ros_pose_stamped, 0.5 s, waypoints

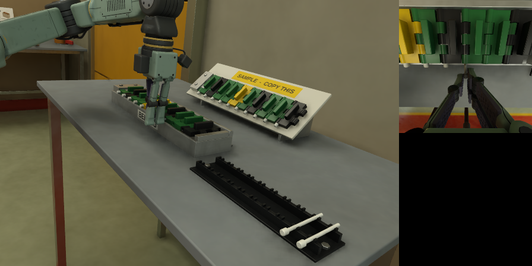R 589 -133 52, -1 0 -100, -1 -100 0, 7. Base. Camera 243 -733 269, 59 73 -34, 80 -60 11
pose: {position: {x: 0.5892, y: -0.1330, z: 0.0522}, orientation: {x: -1.000, y: 0.005, z: 0.007, w: 0.000}}
gripper: {position: 0.0073}
base: {forward: 0.0000, left: 0.0000, turn_left: 0.000}

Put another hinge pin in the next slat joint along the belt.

pose: {position: {x: 0.5924, y: -0.1333, z: 0.0519}, orientation: {x: -1.000, y: 0.005, z: 0.004, w: 0.000}}
gripper: {position: 0.0175}
base: {forward: 0.0003, left: 0.0000, turn_left: 0.000}
